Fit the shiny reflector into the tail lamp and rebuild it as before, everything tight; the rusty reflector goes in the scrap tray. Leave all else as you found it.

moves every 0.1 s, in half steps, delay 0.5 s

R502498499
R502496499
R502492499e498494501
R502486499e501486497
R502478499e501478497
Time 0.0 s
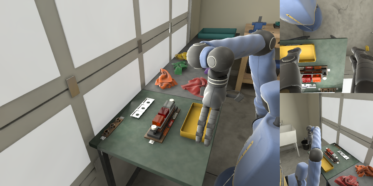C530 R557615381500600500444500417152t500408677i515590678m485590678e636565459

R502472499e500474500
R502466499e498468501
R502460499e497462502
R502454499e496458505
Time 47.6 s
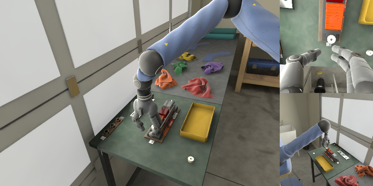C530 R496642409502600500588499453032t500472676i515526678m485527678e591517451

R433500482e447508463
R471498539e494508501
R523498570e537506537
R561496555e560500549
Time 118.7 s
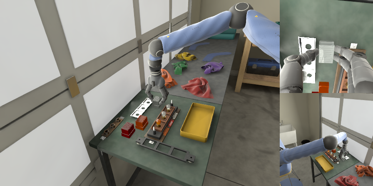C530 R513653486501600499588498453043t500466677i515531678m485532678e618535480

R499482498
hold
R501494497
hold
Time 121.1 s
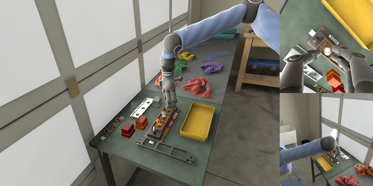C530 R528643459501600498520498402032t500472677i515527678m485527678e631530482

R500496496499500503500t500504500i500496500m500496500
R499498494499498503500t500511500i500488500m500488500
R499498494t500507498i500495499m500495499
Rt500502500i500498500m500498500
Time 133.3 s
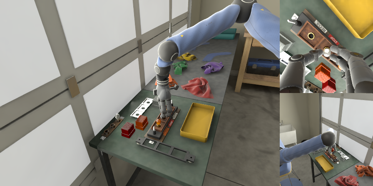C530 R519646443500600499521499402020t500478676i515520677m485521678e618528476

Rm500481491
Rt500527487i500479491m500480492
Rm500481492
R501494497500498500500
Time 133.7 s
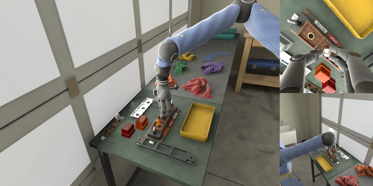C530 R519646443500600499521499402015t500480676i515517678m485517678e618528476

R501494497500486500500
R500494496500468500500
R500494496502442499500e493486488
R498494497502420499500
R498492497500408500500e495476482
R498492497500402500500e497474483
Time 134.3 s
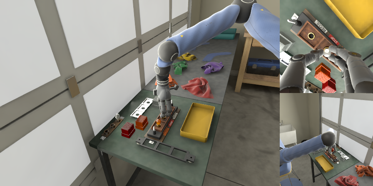C530 R519646443500600498521498402013t500481676i515517677m485516677e618528476

R500494496501402502500e496476481
R500494496501402502500
R500492496501400502500
R500494496500398500500e496474480
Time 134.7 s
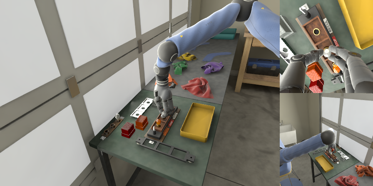C530 R519646443501600499557499418012t500481676i515517677m485516677e617525474

R500494496502398499500
R500494496503396501500
R500484496501418502500
R499470498498460501500e511502508
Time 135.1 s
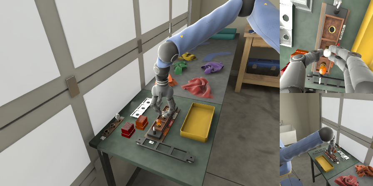C530 R518646443501600499597499476012t500482676i515517677m485516677e617519470

R496456497e511518519
R492450498500502500500e505524522
R468454495500510500500e482518505
R437464494500518500500e449512483
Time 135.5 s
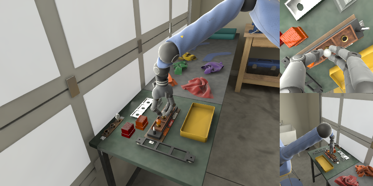C530 R518645442501600500587499549012t500482676i515517677m485516677e616513465

R407476493502524499500
R385486491502530499500
R376494491500532500500
R377500493501534502500
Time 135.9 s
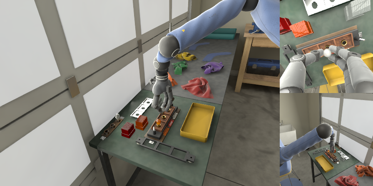C530 R517637442500600500577500564012t500482676i515517677m485516677e619514467

R377504493501534502500
R377508493501532502500
R379516492503532501500e390542417
R382524495504532503500e390548410
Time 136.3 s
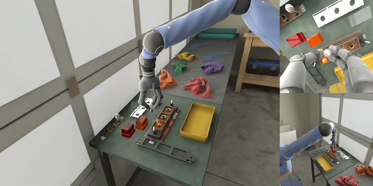C530 R499632441501600500587500550012t500482676i515517677m485516677e603516460

R395530492504528503500
R415540495502522503500
R442542498501516502500
R470536500501508502500
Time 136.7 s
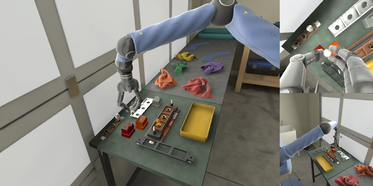C530 R472633441501600499596499527012t500482676i515517677m485516677e580525447

R490526499
R499516498
R501508497
hold
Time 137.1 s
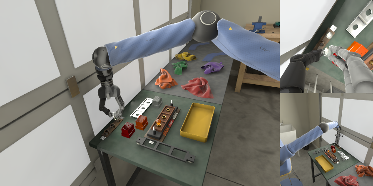C530 R450640439501600499600499507012t500482676i515517677m485516677e560536430

hold
R502498499
hold
hold
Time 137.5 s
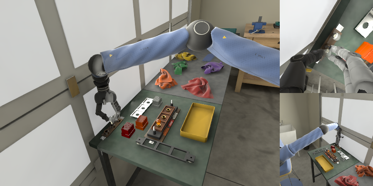C530 R445647440501600499600499504012t500482676i515517677m485516677e555542428

Rt500524489i500480492m500482493
R503502498t500519492i500485494m500487495
R504506500503502501500t500515494i500488496m500490497
R503508501t500513495i500490496m500492497
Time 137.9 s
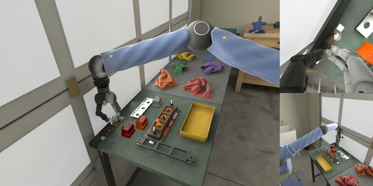C530 R445647440501600499600499504012t500482676i515517677m485516677e556542428

R501508497500500500500t500511496i500491497m500493498
R500508496t500510497i500492497m500494498
R501508497t500509497
R501508497t500508497i500493498m500494498
R503508496m500495498
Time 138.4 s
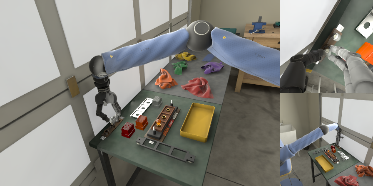C530 R446648440500600500600500503013t500481676i515517677m485516677e556542429

R503508496t500508497
R502508499
R501498497t500507498
hold
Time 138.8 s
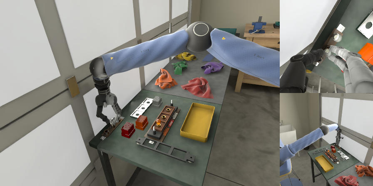C530 R445651440500600500600500503014t500481676i515517678m485517678e556544430

R501498497
Rm500496499
hold
hold
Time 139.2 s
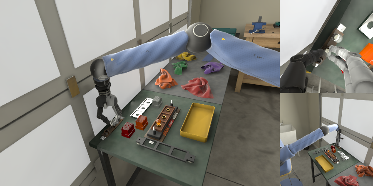C530 R446652440500600500600500503014t500481676i515518678m485517677e556544430

Ri500494498
R501496497t500503499i500497499m500498500
Rt500499500i500501500m500501500
Rt500498500i500502500m500502500
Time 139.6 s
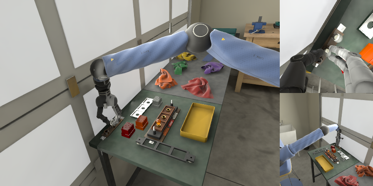C530 R446652440500600500600500503014t500480676i515517678m485517677e556544430

Rt500497500i500503500m500503500
Rt500496500i500504500m500504500
Rt500494500i500507500m500507500
hold
R501494497
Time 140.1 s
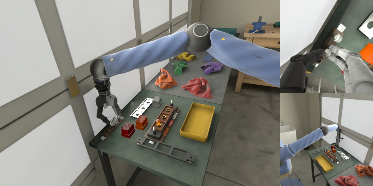C530 R446652440500600500600500503016t500480677i515518678m485518678e556544430

R501480497m500502500
R503460496
R505434497
R511414496500506500500
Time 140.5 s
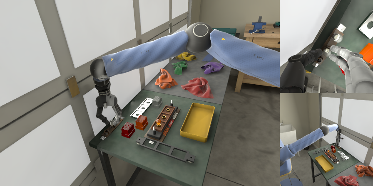C530 R446652440500600500600500503025t500475677i515523678m485522678e556544430

R535408492500522500500
R561416487500538500500e549440526
R585434485499550498500e568438544
R598450479499558498500e575454561
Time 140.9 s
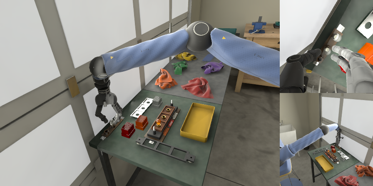C530 R446648440500600500600500503032t500472677i515527678m485526678e556542429

R607466479499566498500e580476577
R614474478499570498500e582490582
R613486476498570497500e581500579
R611494477498568497500e577504572
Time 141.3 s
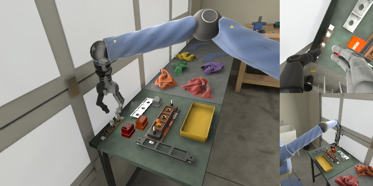C530 R452630439500600500599500488032t500472677i515527678m485526678e564530432

R606504477499566498500e577492556
R606516477497566499500e575496552
R600528478496562497500e567504547
R583546484496552497500e552494528
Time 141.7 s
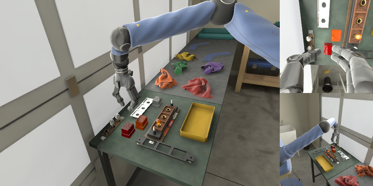C530 R475622435500600500583500445032t500472677i515527678m485526678e584522448

R557564487498536497500e531490510
R529574491499518498500e501512511
R509572495e486532517
R502556499e485534515
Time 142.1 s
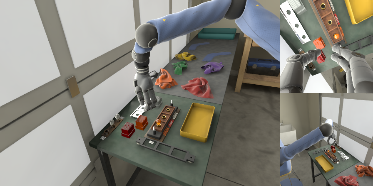C530 R498623430499600500547500412032t500472677i515527678m485526678e602520462

R501536497e490526510
R503518496
R503508496
R501504497
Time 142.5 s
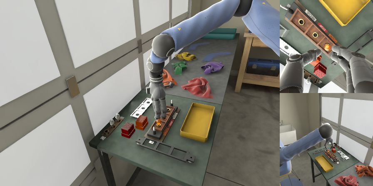C530 R510636428500600499521499402032t500472677i515527678m485526678e609519465

hold
hold
hold
Rt500507500i500493500m500493500
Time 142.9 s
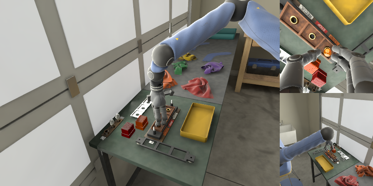C530 R511645428501600498521498402032t500472677i515527678m485526678e607524468

R500498496t500503500i500499500m500499500
Rt500508497i500494498m500494498
R498496497t500503500i500496500m500497500
Rt500504500m500496500
Rt500497501i500497501m500497501
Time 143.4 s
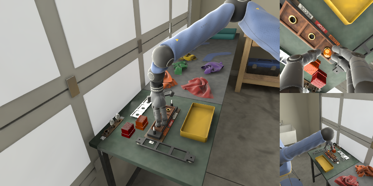C530 R511646428501600498521498402032t500472677i515527678m485526678e607524468

R501498497i500495500m500496500
Ri500499500m500495500
Rt500509497i500494497m500494498
Rt500521492i500486494m500487494
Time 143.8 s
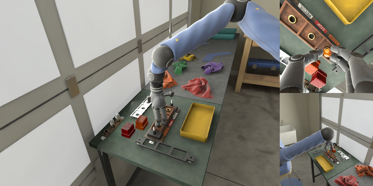C530 R510646428501600498521498402020t500479675i515521677m485521677e606524468

Rt500528487i500479491m500480491
Ri500479491
Rt500525488m500480491
R501496497500498500500i500479491
R501496497500486500500
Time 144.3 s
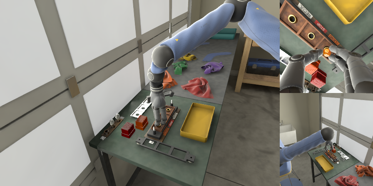C530 R510646427501600498521498402016t500479676i515518678m485517678e606524468

R501496497500468500500
R501494497500442500500e495484487
R498494497502420499500
R500494496503408501500
R499494498501404502500e497474479
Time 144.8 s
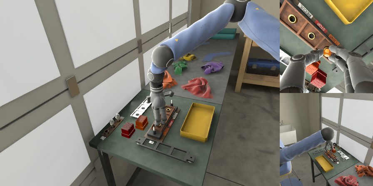C530 R510646428501600498521498402013t500482675i515517677m485516677e606525468

R499494498500400500500
R499494498502398499500
R499494498503398501500e497472474
R499494498501396502500
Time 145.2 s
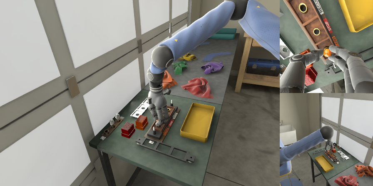C530 R510646427501600499557498418013t500482675i515517677m485516677e605521465

R499494498501396502500e499470473
R499494498500398500500
R499484498502424499500e503482485
R500470500501464502500e509502509
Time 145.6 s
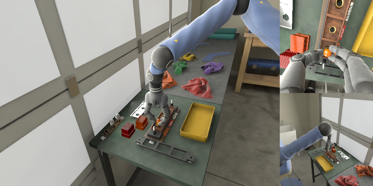C530 R510646427502600500597498477013t500482675i515517677m485516677e605515460

R497454499501492502500e514514522
R491448500e507518521
R468454495500510500500e483518503
R435464495500520500500
